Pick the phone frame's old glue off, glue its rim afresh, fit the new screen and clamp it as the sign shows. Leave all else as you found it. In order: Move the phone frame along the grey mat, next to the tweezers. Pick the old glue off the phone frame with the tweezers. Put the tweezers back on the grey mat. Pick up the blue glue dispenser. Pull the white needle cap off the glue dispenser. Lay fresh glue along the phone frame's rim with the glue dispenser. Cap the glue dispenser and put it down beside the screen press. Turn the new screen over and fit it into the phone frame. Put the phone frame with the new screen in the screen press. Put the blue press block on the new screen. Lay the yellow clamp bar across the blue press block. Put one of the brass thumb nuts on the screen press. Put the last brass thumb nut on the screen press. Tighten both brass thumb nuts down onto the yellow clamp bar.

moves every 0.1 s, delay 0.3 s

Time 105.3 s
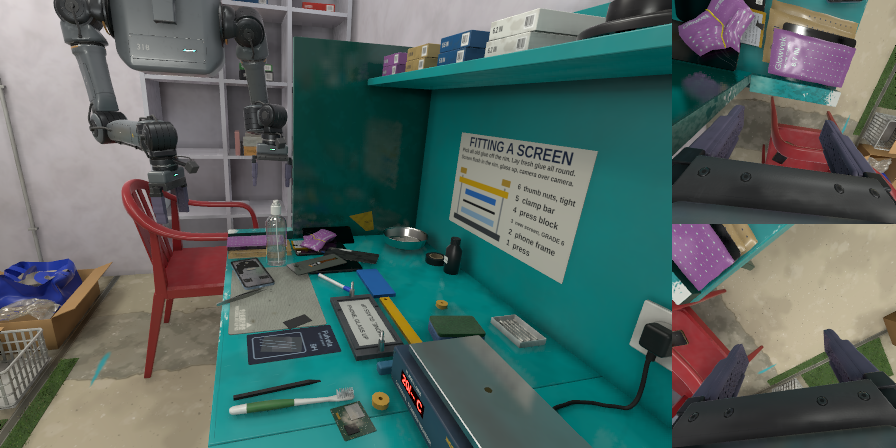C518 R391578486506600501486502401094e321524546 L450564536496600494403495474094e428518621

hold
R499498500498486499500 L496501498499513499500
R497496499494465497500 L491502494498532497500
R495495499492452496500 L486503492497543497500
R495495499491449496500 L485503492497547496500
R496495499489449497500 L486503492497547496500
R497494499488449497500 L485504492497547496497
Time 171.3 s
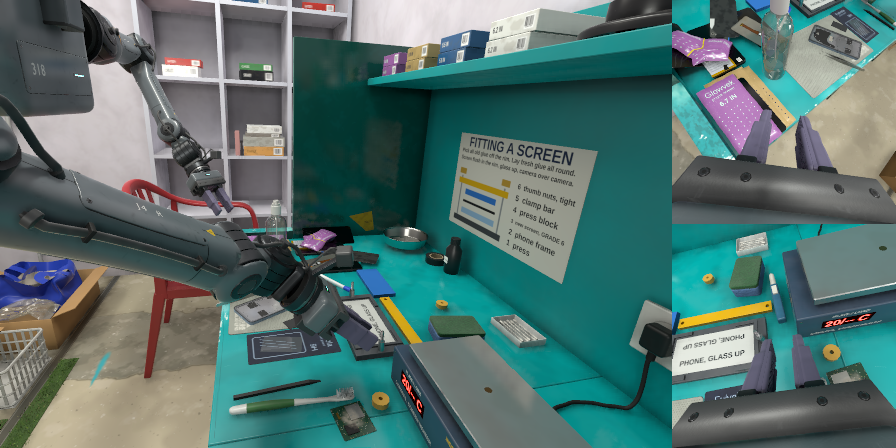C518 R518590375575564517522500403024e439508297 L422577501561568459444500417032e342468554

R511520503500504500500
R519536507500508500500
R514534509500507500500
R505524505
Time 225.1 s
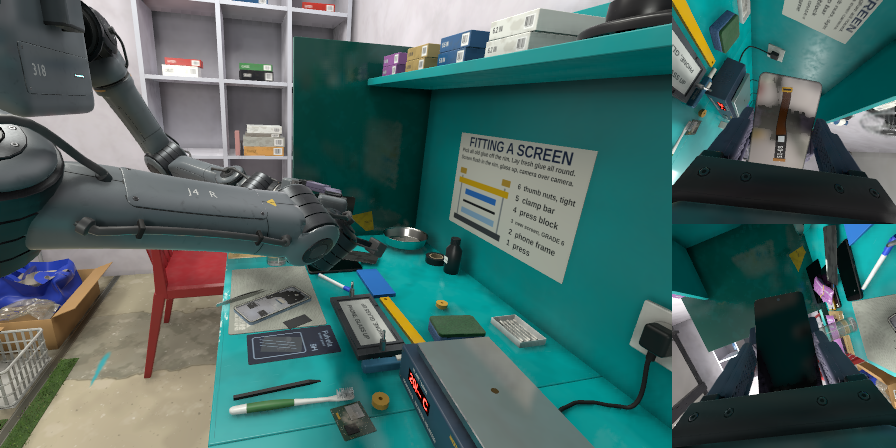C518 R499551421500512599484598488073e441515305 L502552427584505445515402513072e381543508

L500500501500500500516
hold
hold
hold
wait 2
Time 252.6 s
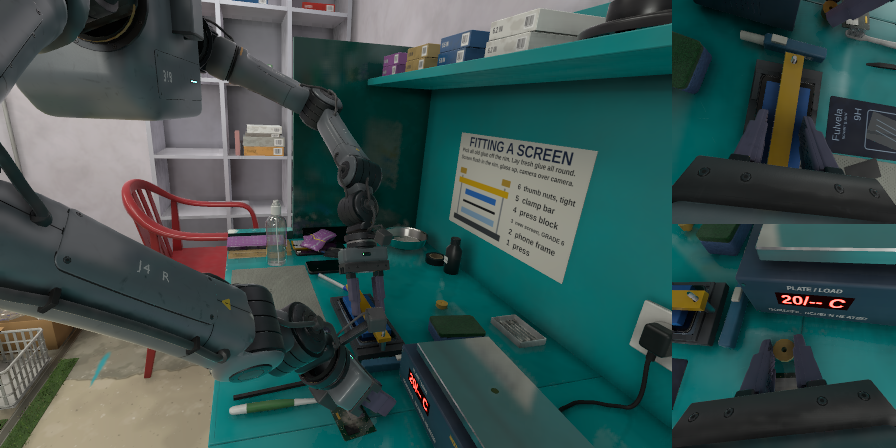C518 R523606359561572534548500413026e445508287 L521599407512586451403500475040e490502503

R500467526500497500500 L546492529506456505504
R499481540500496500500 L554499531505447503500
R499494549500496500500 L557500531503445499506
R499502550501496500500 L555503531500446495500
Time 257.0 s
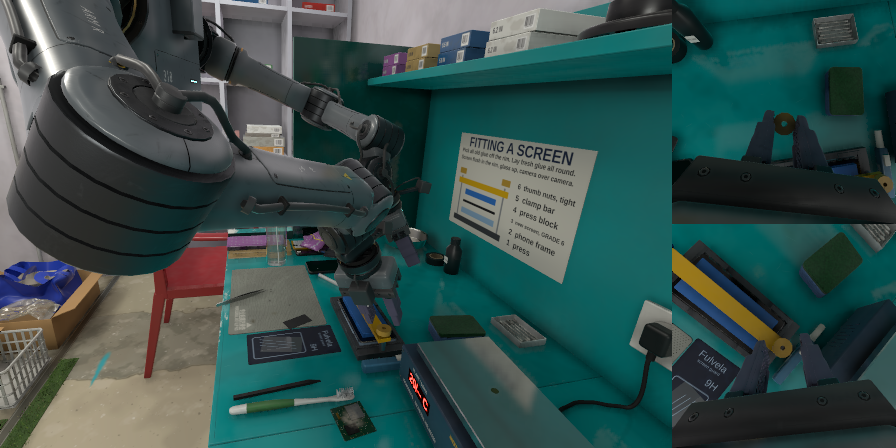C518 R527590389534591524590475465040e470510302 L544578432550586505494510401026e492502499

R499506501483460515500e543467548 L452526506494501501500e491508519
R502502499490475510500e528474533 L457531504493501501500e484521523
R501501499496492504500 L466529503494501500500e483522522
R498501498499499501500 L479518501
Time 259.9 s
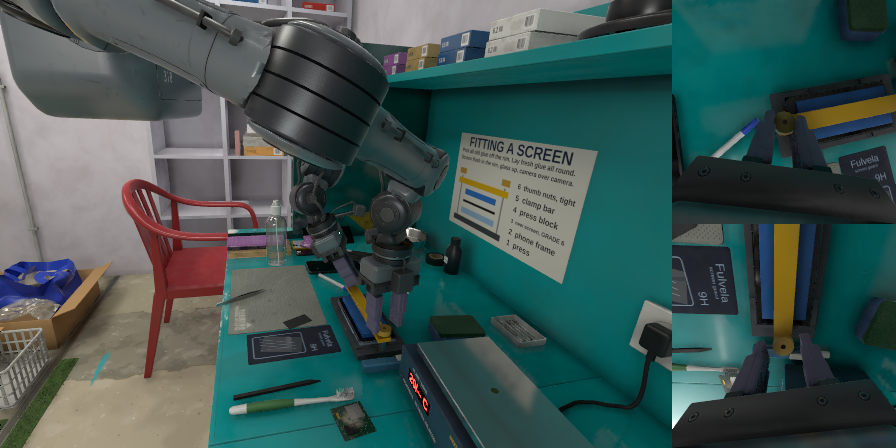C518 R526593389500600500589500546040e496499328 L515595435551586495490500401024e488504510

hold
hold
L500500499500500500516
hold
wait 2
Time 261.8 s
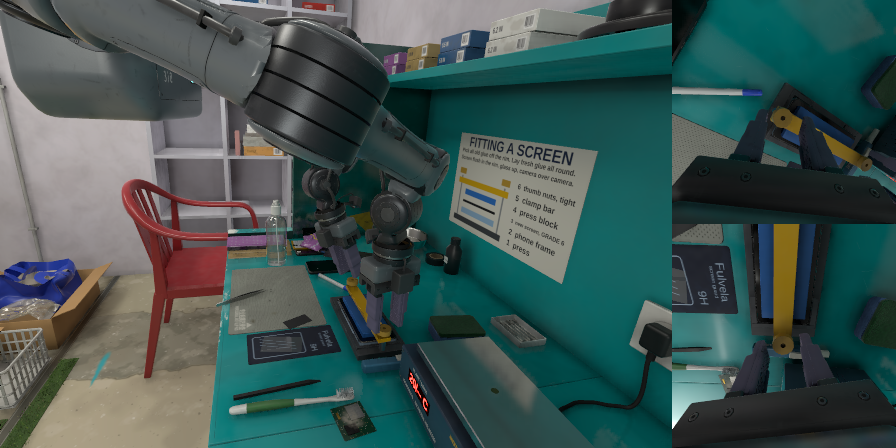C518 R527593389500600500589500546040e496498328 L514590435535594497564473428040e485509510

L500502500488452509500e513482492
L499502500490452509500e511483492
L500502500491451509500e510485491
L501502500492451509500e509486491
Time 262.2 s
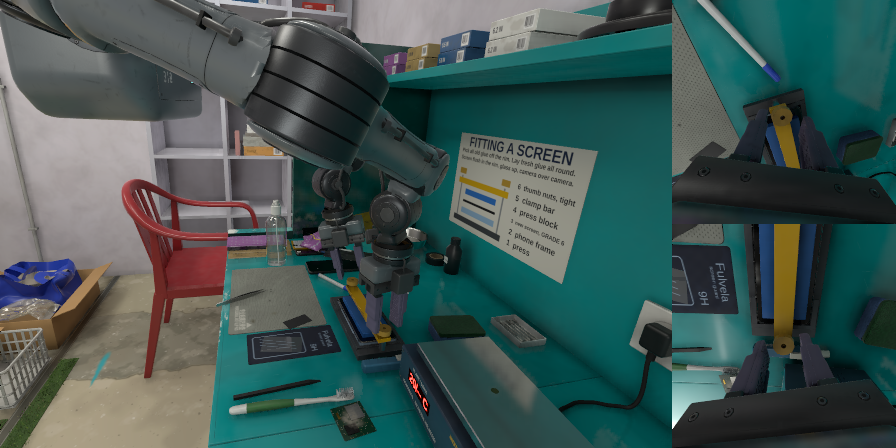C518 R527593389500600500589500546040e496499328 L514591434525597497597475495040e486508508

L500502501494451509500e508488491
L500502500496451509500e506491491
L500503499497451508500e505495490
L500502500498452508500
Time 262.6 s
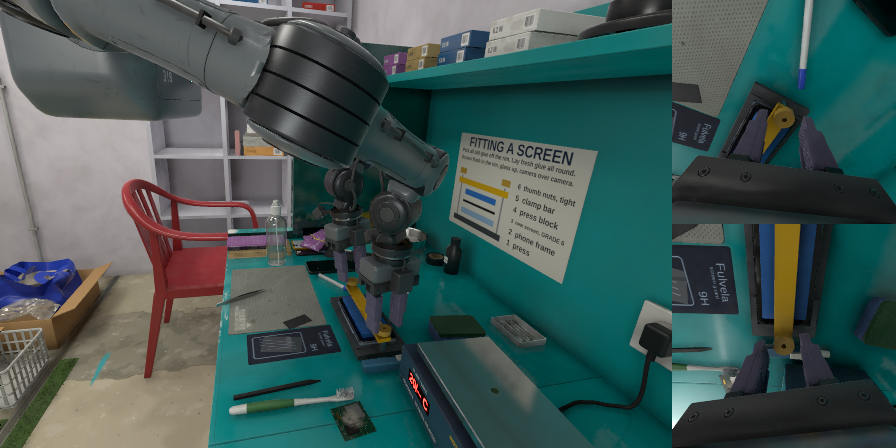C518 R526593389500600500589500546040e496498328 L514592435512599498576492565040e491501504

L499501500500467506500
L499501500500487502500
hold
hold
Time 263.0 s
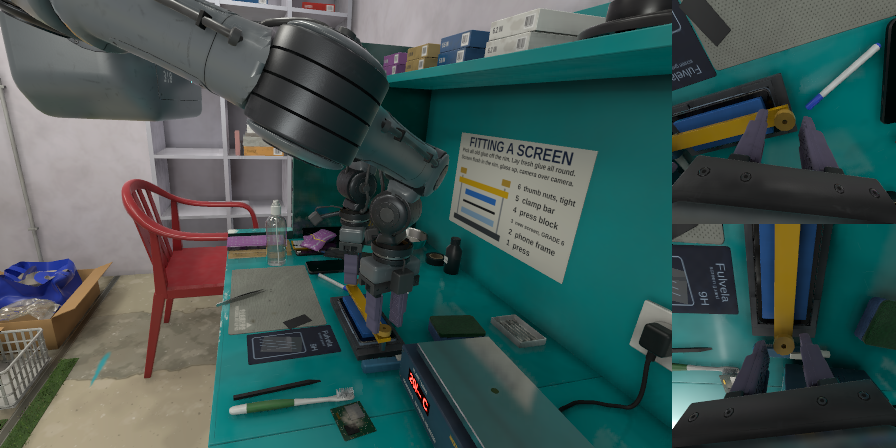C518 R526593389500600500589500546040e496499328 L514593435500600500515500599040e492499500

hold
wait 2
L501500501
hold
hold
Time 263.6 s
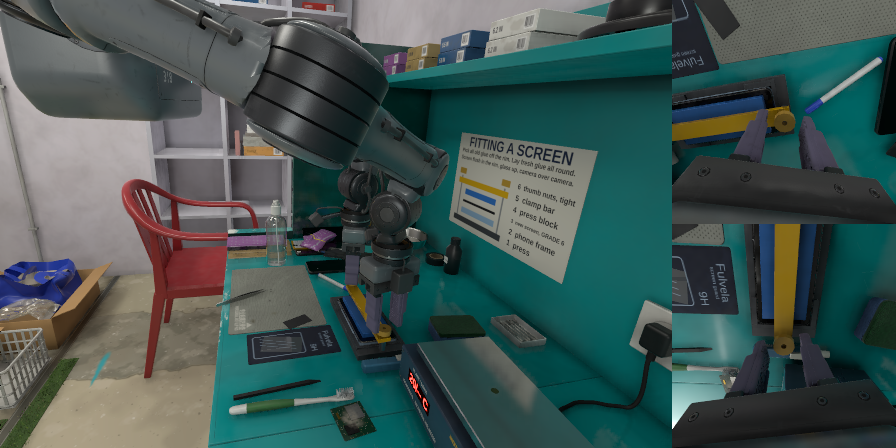C518 R526593389500600500589500546040e496498328 L514593434500600500510500599040e492500500

hold
R499504500 L501504500500500500497
R499508500500500500496e501499502 L501508499500500500496
R499509499 L500509499
R500507499 L501508499
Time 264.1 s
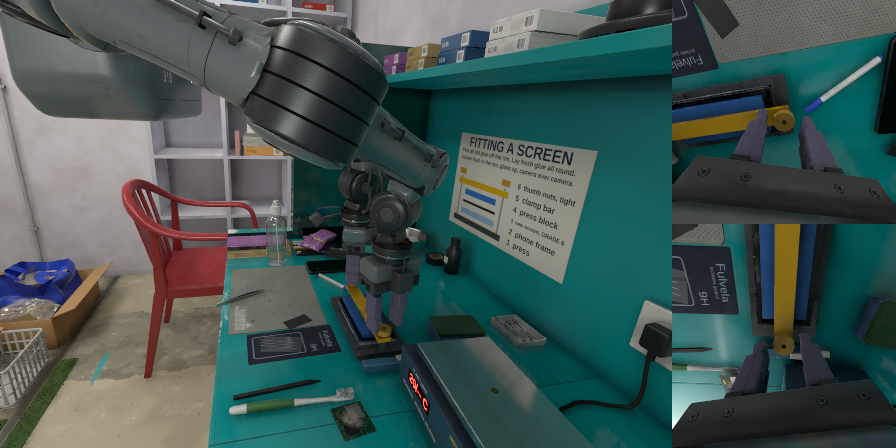C518 R526593389500600500589500546040e496498328 L514594435500600500510500599040e492500500

R500505500
L500501500
hold
R500500500500500500464 L500500500500500500464
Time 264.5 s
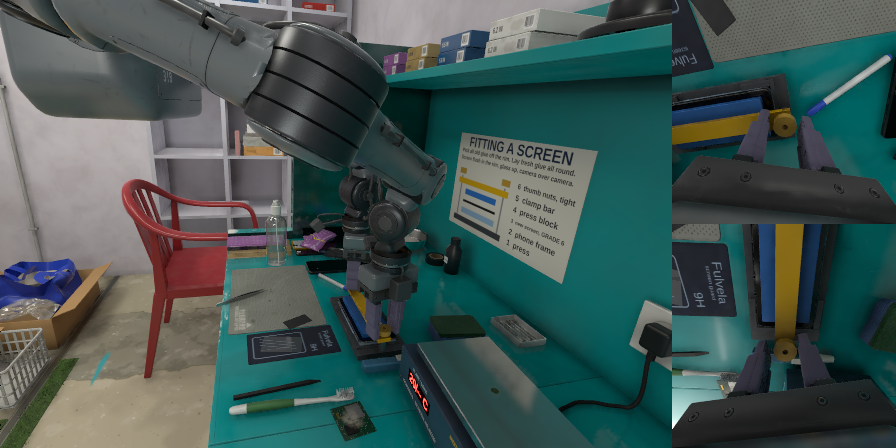C518 R526597388500600500589500546036e496499328 L515597434500600500510500599036e492502499

hold
hold
hold
hold
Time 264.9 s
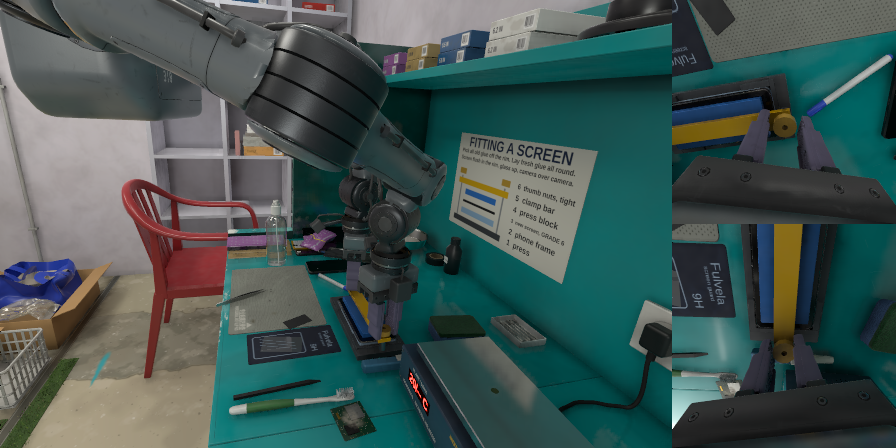C518 R526597389500600500589500546026e496499328 L515597434500600500510500599036e492502499

hold
hold
hold
hold
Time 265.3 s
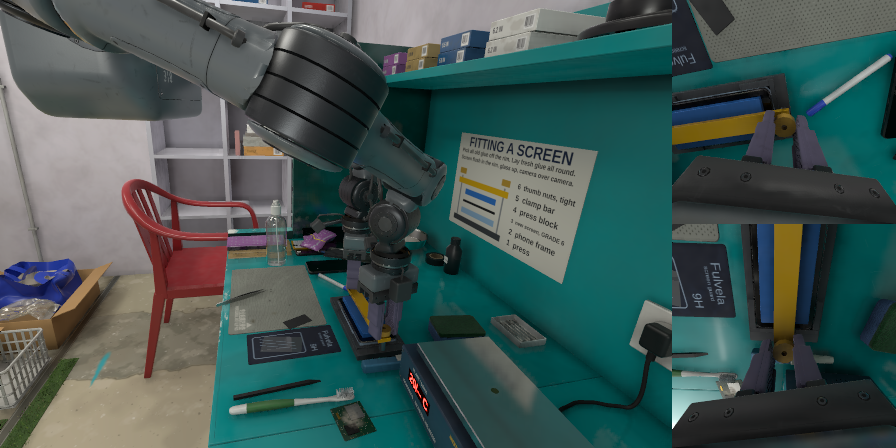C518 R526597389500600500589500546026e496499328 L515597435500600500510500599025e492502499

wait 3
R501500499
hold
hold
R501500499500525499500 L500500499500525500500
R501500499500550499500 L500500499500550500500e507485496
R500500500500558500500e498505500 L500500499500558500500
R500500500500559500500 L500500499500559500500
R500500500500559500500e500500500 L500500500500559500500
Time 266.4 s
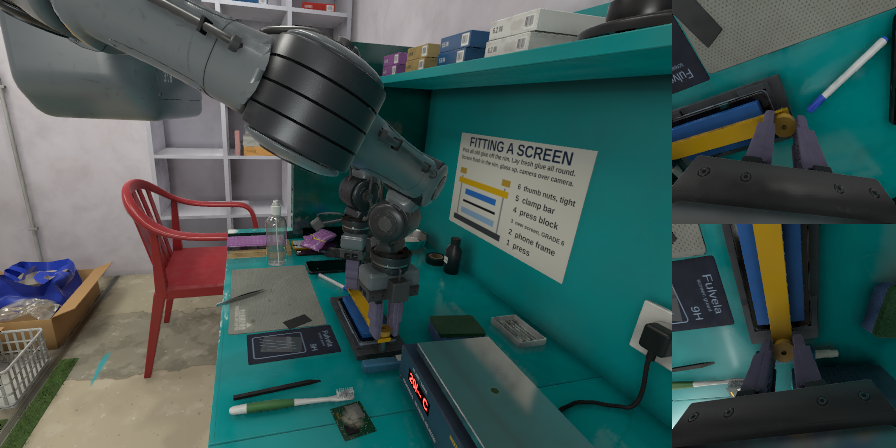C518 R526597388500600500598500522025e496500328 L515597435500600500535500594025e492501499

R500500500500559500500e500499500 L500500500500559500500
R500500500500559500500e501498500 L500500501500559500500
R500500500500559500500 L501500501500559500500e507479491
R499500500500559500500e500500499 L501500501500559500500
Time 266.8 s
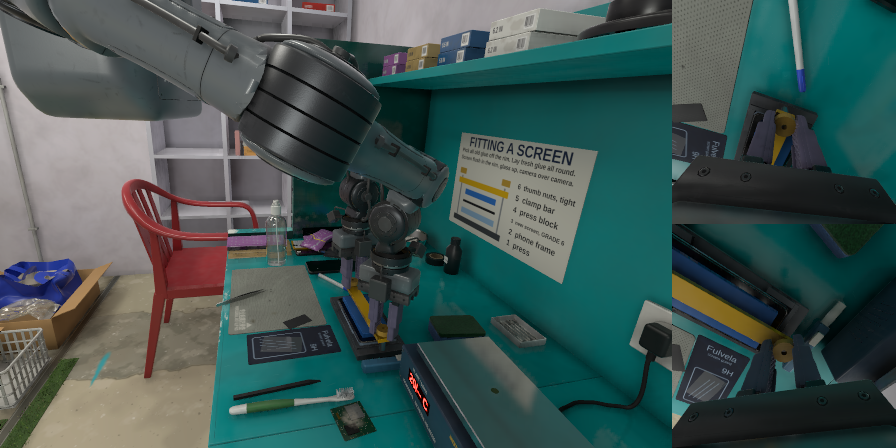C518 R526597388500600500578500438024e495502328 L514597434500600500595500531024e495494496

R499500500500559500500e500499499 L502500501500559500500
R499500500500559500500e501498500 L502500500500558499500
R499500500500559500500e500500500 L502500500500559499500
R499500501500559500500e501498501 L503500500500559499500
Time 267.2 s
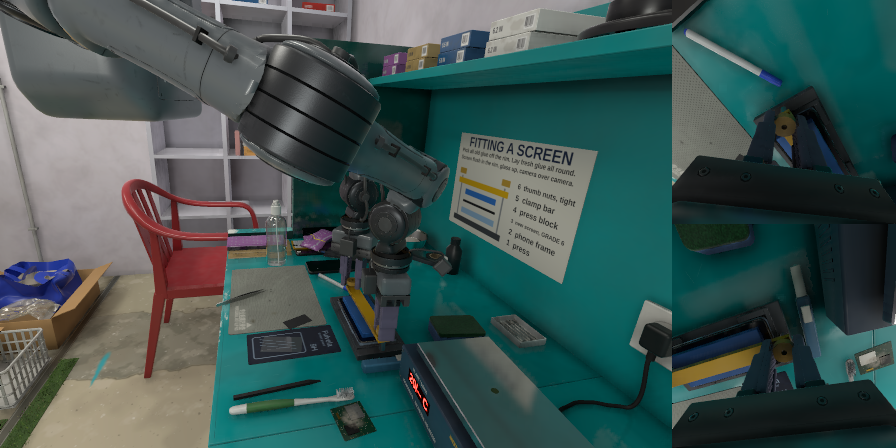C518 R527597388500600500500500400024e495502328 L514597434499600500583501445024e498485492

R499500501500559500500 L503500500499559499500
R500500501500559500500e500500500 L503500499499559499500e501489491
R500500501500559500500 L503500499499559499500e501497496
R500499501500559500500e501498500 L503499498499559500500e500500500
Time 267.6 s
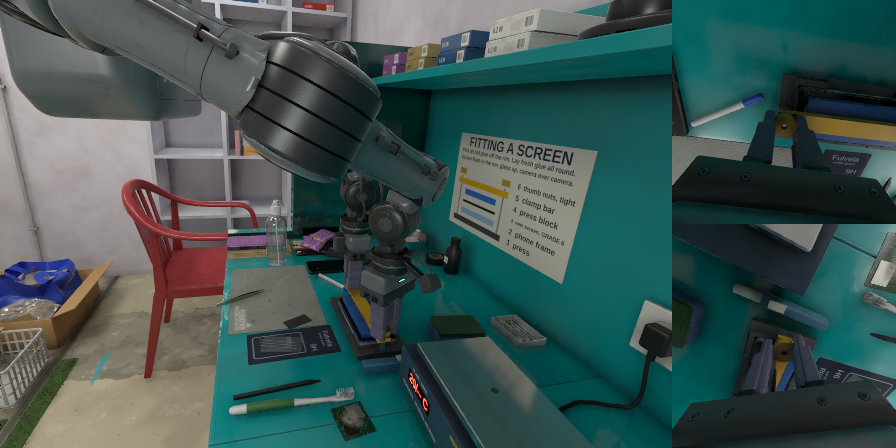C518 R526597388500600500422500438024e495501328 L514597435499600501509501400024e500477487

R500499501500559500500 L503499498499559500500e500502501
R500499501500559500500e501498501 L503499497499559500500e500500500
R500499501500559500500 L502499497498559500500e500499501
R500499501500559500500e501499501 L502499497498559500500e500500501
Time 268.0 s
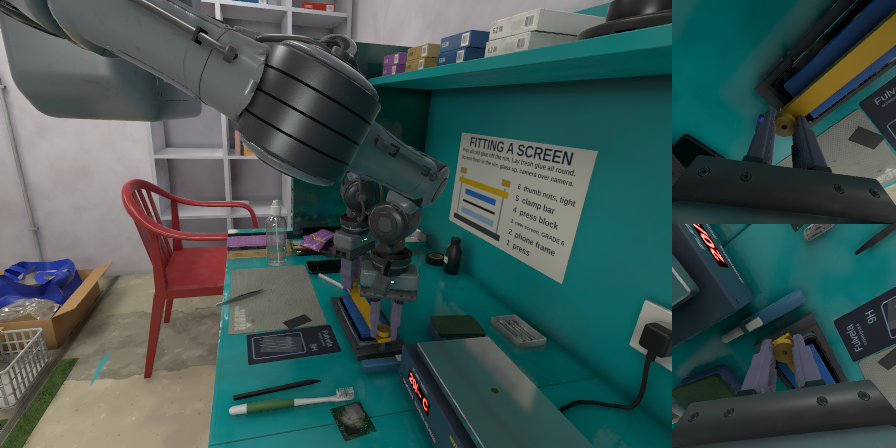C518 R526597388500600500403500522024e495502328 L514597435499600501428500431024e500474484

R501499501500559500510 L501499497499559500510e500501501
R501499501500559500509 L501499497499559500509e500501501
R501499501500551499500 L500499496499551501500e500501500
R501499501500509499500 L500499496499509501500e498519513
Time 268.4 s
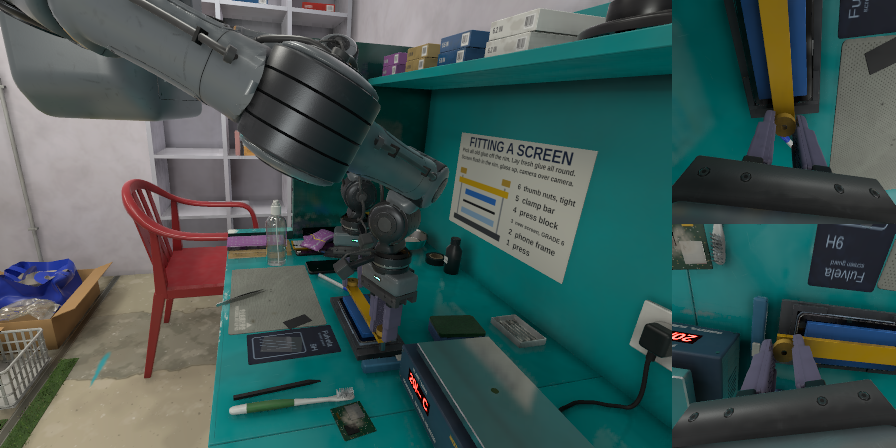C518 R526597388500600500456500590024e495502328 L514597435500600501401500513024e500474484

R501499500500465500500e505491501 L500499497499465500500e495530523
R500500500500445500500 L500501502500444500500
R500500500500441500500 L500500501500441500500
R500500499500441500500e506487502 L500500499500441500500
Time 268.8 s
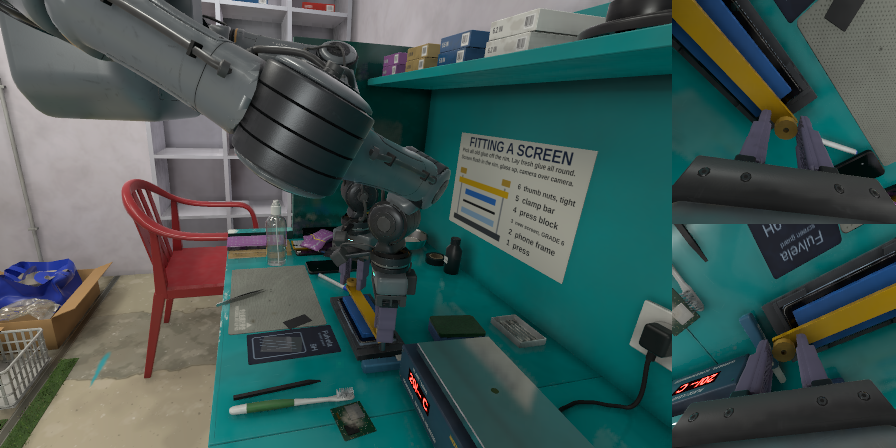C518 R526597388500600500493500600033e494505328 L514597434500600500413500549033e500477486

R500500500500441500500 L500500500500441500500
R500500500500441500500 L500500501500441500500
R500500500500441500500e507486504 L500501500500441500500e496514505
R500500500500441500500 L500501500501441500500
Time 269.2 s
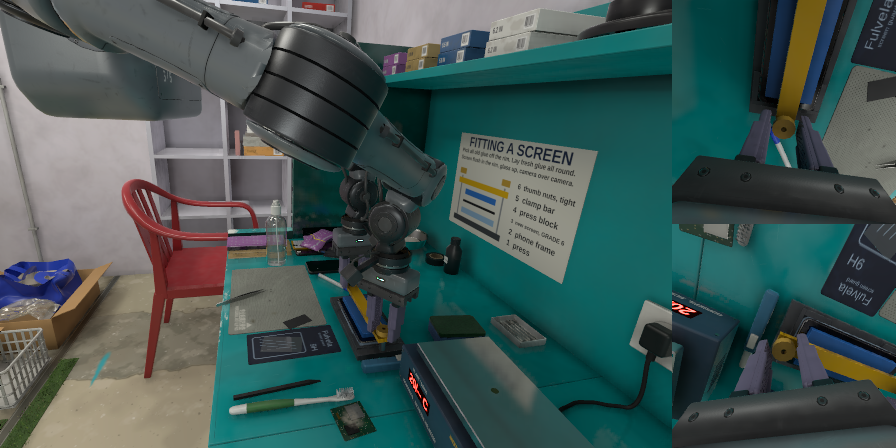C518 R526597388500600500418500557033e496499328 L514597434500600500407500463033e497487494

R501499499500441500500 L500500499500441500500
R500500500500441500500 L500500500500441500500
R499500501500441500500e506484506 L500500501500441501500
R500500500500441500500 L500500500500441500500
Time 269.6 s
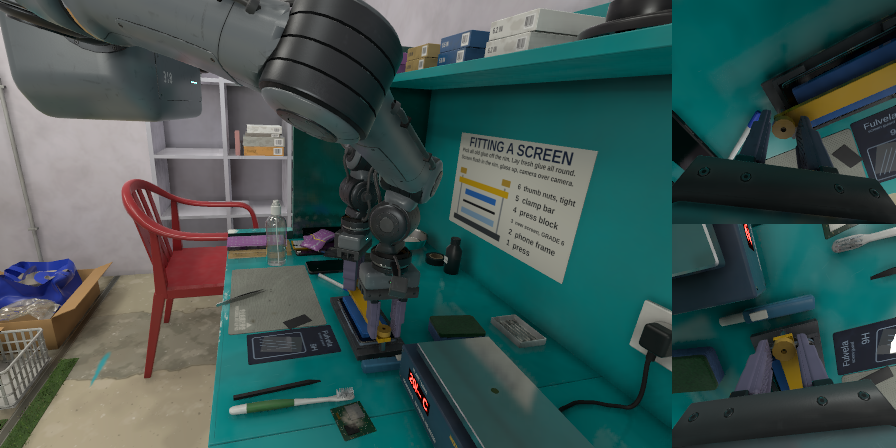C518 R526597388500600500404500472033e499493330 L515597434500600500471500404033e495494496

R501500500500441500500 L500500500501441500500e497506500
R500500499500441500500 L499500499501441500500e499502499
R500499500500441499500 L501500499500442500500e501499499
R500500500500441500500 L500500500500441500500e500500501
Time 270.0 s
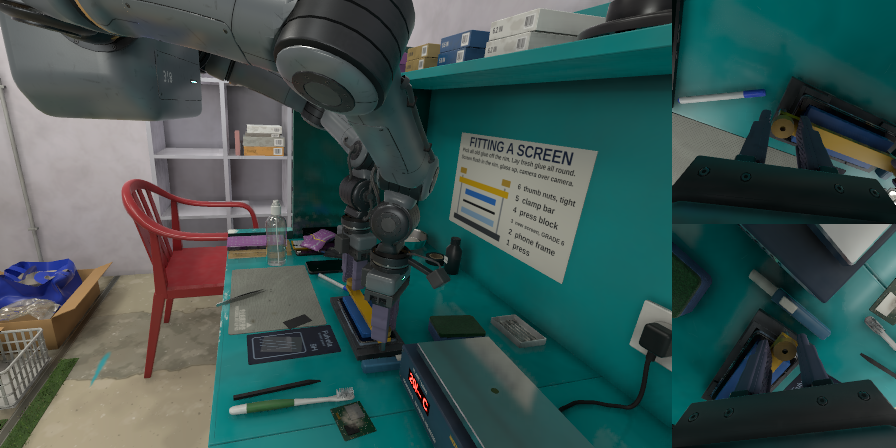C518 R526597388500600500463500407033e502487332 L515597434500600500557500418033e492501499

R500500501500441500500 L500499501500441500500e500501500
R500500500500442500500e503491506 L500500500500441500500e500500500
R499500500500442500500e500498501 L500500500500441500500e501499499
R500500500500441500500e500499501 L500500499500441500500e500500499
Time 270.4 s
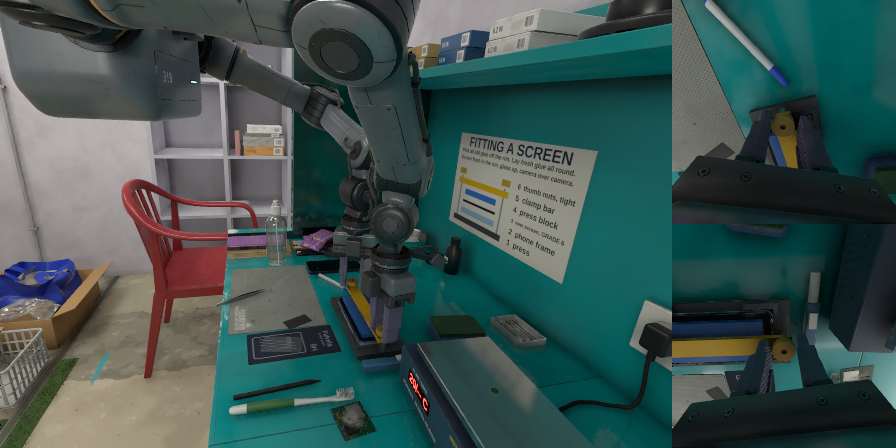C518 R526597388500600500549500413033e504480336 L515597434500600500600500493033e492502498

R501500500500440500467e500499500 L500500500500441500467e501499499
R501500500500441500500e500501500 L500500500500441501500
R500500499500445500500e500498500 L500500500500445500500
R500500499500466500500 L499501500500466500500
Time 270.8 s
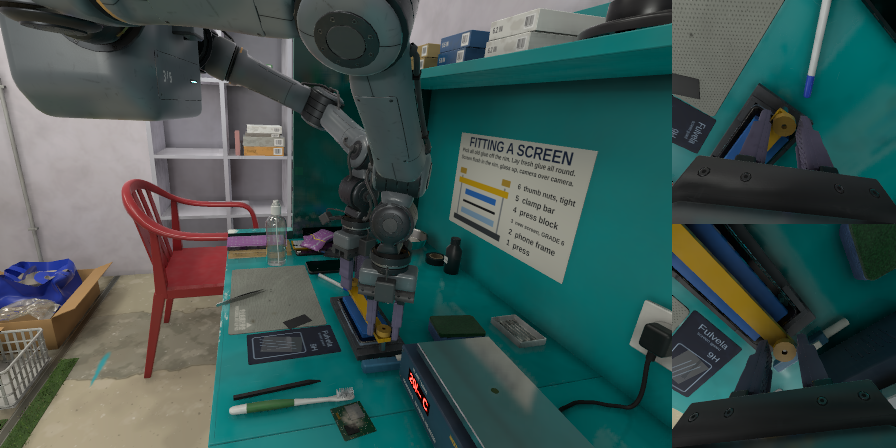C518 R526597388500600500599500484033e505478338 L515597434500600500568500574033e492502498

R500500500500488500500 L500501500500488500500
L500500499
hold
hold
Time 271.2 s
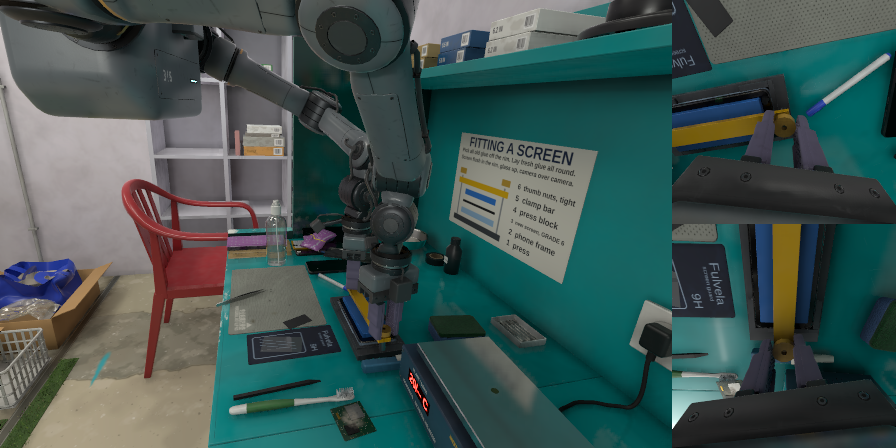C518 R526597388500600500589500546026e505477338 L514597435500600500510500599026e490504499

hold
R500500500500525500500e495517489 L500500499499525500500e508485498
R500500500500550500500 L500500499499550500500e512475496
R500500500500559500500 L500500499500558500500
R500500500500559500500 L500500499500559500500
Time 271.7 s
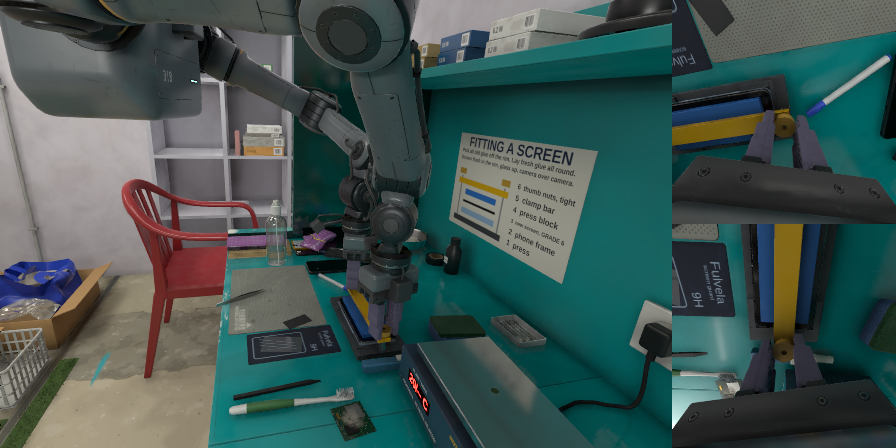C518 R526597388500600500591500542026e505477338 L514597435500600500515500599026e490505499

R500500500500559500500 L500500499499559500500
R500500500500559500500 L501500499500559500500
R499500500500559500500 L501500500500559500500
R499500500500559500500 L501500500499559500500
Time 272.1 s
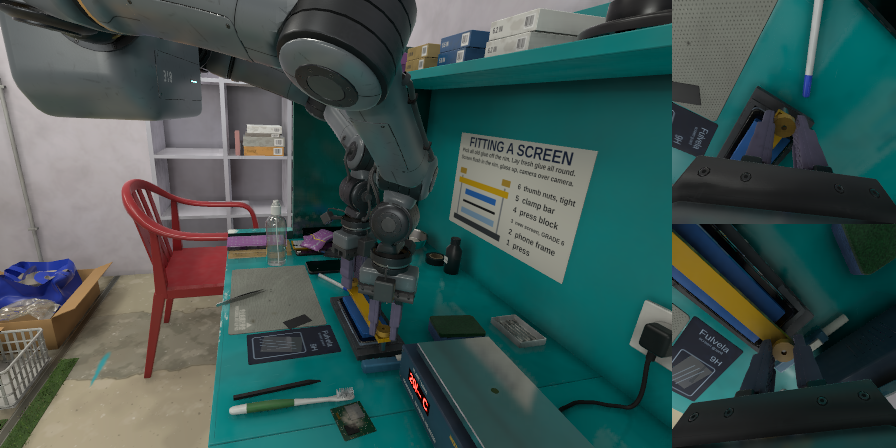C518 R526597388500600500590500456026e502486333 L514597434500600500586500551026e494496497

R499500500500559500500e496508496 L501500500499559500500e506481492
R499500500500559500500 L501500500500559500500
R499500500500559500500 L501500499500559499500
R499500501500559500500 L502500499500559499500
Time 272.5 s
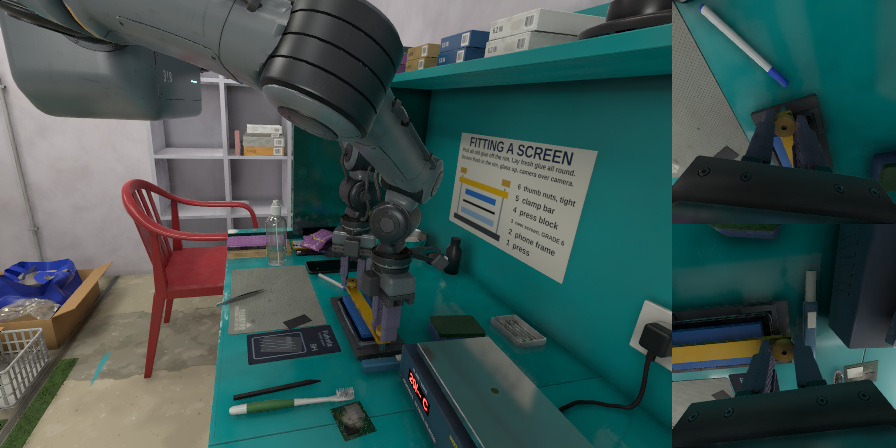C518 R526597388500600500522500402026e499493330 L514597434499600500594500465026e497490495

R499500501500558500500e495511498 L502500499500559499500e505480486
R500500501500559500500 L502500499499559499500
R500500501500559500500 L502500499499559500500
R500500501500559500500e496509499 L502500499499559500500e501490491
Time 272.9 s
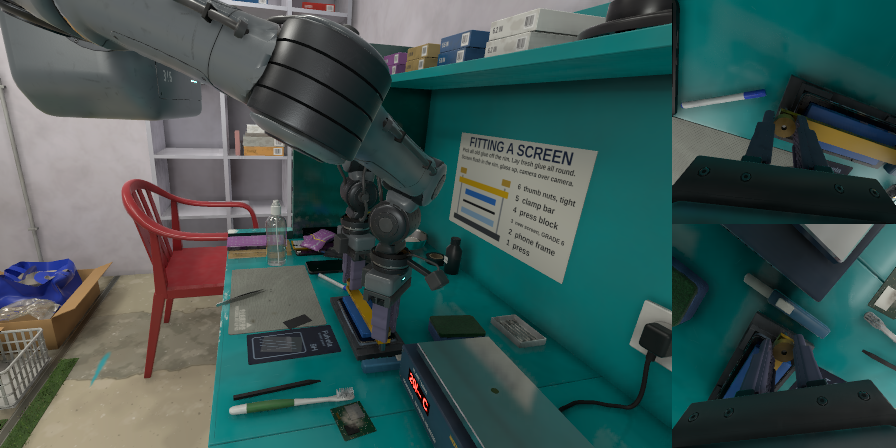C518 R526597388500600500437500422026e497497329 L514597435499600500531501405026e499481490

R500500501500559500500e499502500 L502500499499559499500e500497498
R500500501500559500500e501499501 L502500498499559499500e499498499
R500500501500559500500e501499501 L502500498499559500500e500499500
R500500501500559500500e500500500 L501500498499559500500e500501501
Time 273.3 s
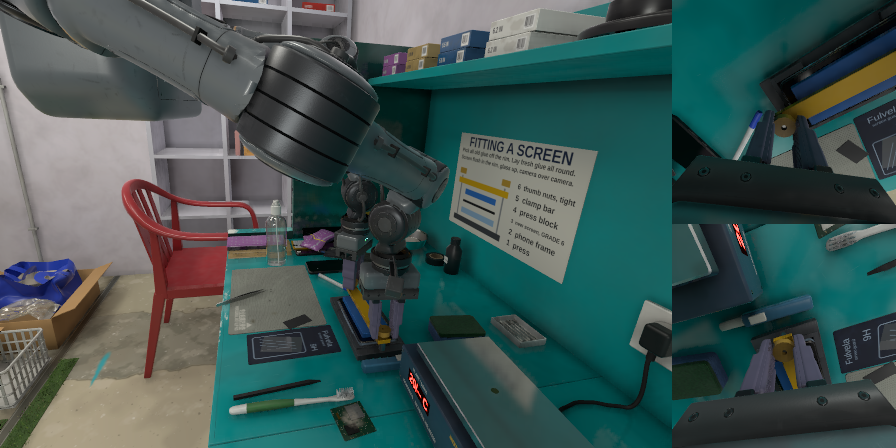C518 R526597388500600500400500500026e495502328 L514597435499600501445500417026e500474484

R501500501500559500500e500501501 L501500498499559500500e499502503
R501500501500559499510e500500500 L501500498499559500510e500500501
R501500501500559499507 L501500498499559501507e500499499
R501500501500551500500 L501500498499551501500e500502501
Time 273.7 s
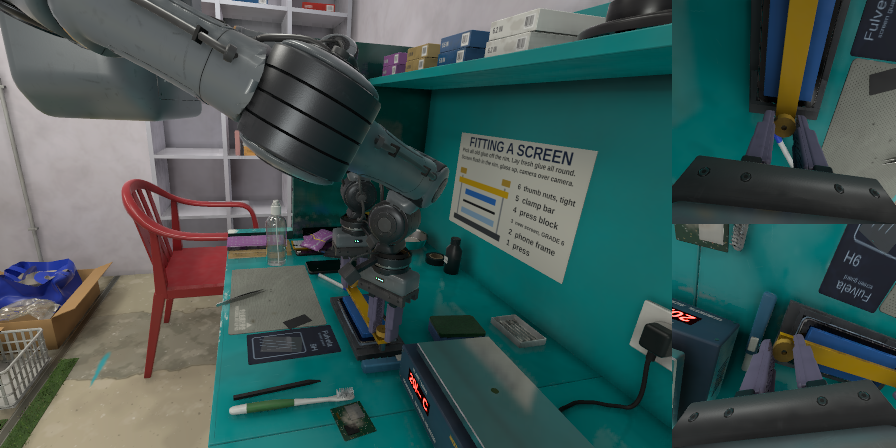C518 R526597388500600500438500578026e495502328 L514597435500600501400500491026e500474484

R501500501500510500500 L501500497499510500500e497520517
R500500499500465500500 L501499498500465500500e495531523
R500499500500445500500 L500500502500444501500
R500500500500441500500 L500500501500441500500
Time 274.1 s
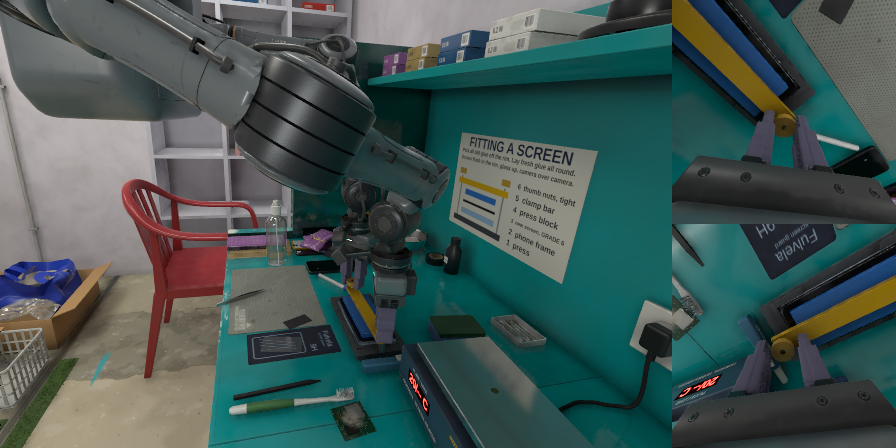C518 R526597389500600500508500600036e494504328 L515597434500600500421500562031e500474484

R500500500500441500500e506487502 L500500500501441500500
R500500500500441500500 L500500499500441500500
R500500500500441500500 L500501500500441500500
R500500500500441500500e506486503 L499501501501441500500e496514504
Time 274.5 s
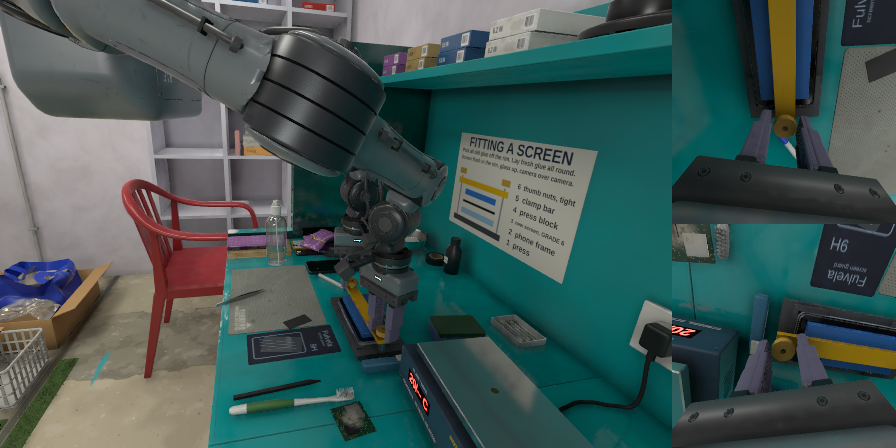C518 R526597388500600500433500575033e496500328 L515597434500600500401500485033e498485493

R500500500500441500500 L500500500501441500500
R501499499500441500500 L501500499500441500500
R500500500500441500500e506485505 L500500500500441500500
R499500501500441500500 L499500500500441500500
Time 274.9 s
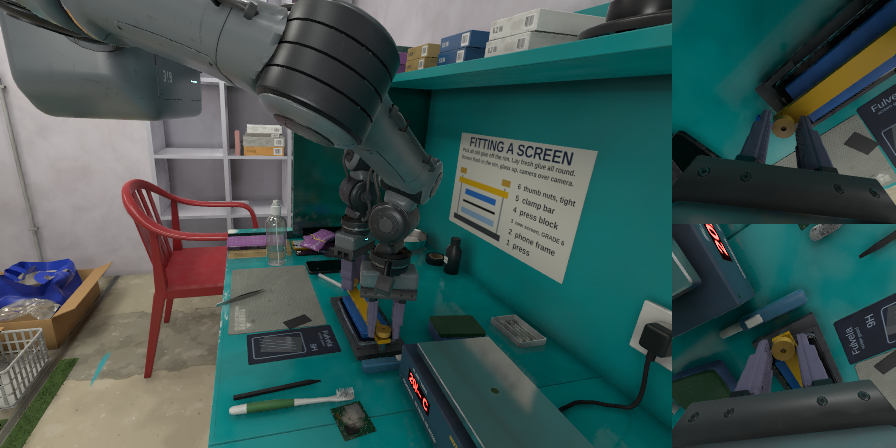C518 R526597389500600500400500494033e499494330 L514597434500600500450500413033e496493496

R500500500500441500500 L500500500500441500500e494513503
R501500500500441500500 L500500501501441500500e497506501
R500500500500441500500 L500500500501441500500e499503499
R500500500500441500500 L500500500500441500500e501499499
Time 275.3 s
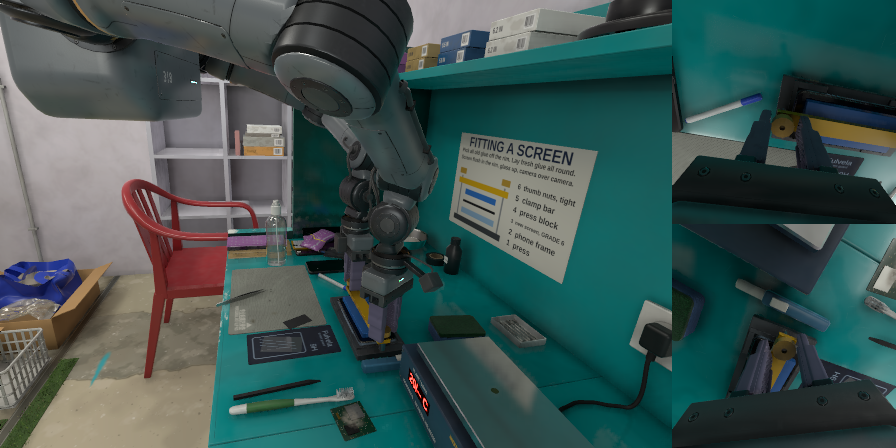C518 R526597388500600500443500418033e501488332 L514597434500600500537500407033e493500498

R500499500500441500500 L500500500500442500500e500501500
R500499500500441500500 L501500500500442500500e499502500
R500500499500441500500e502493504 L500500500500441500500e500500499
R500500500500442500500e500501499 L500500499500441500500e502496499
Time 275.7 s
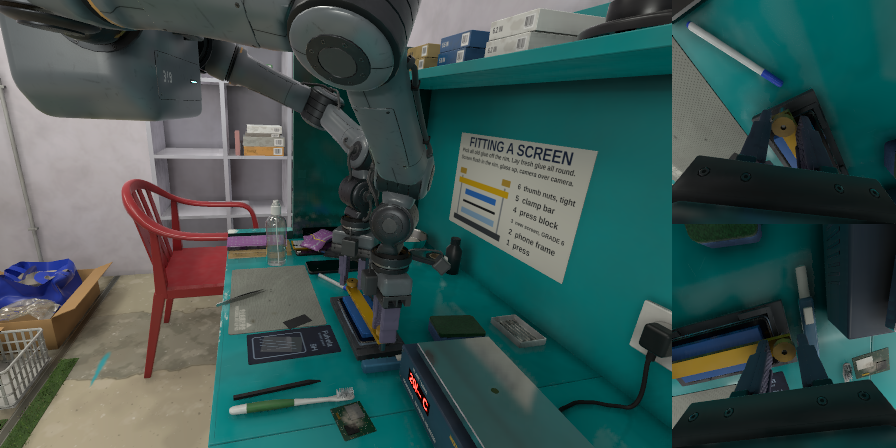C518 R526597388500600500528500404033e504481335 L514597434500600500596500471033e492502499

R500500500500442500500e499503498 L499500499500441500500e501500499
R500500500500441500467e500500500 L500500500500440500467e500500500
R500500500500441500500e500499500 L500500501500441501500
R500500500500445500500e500502500 L500500500500445501500
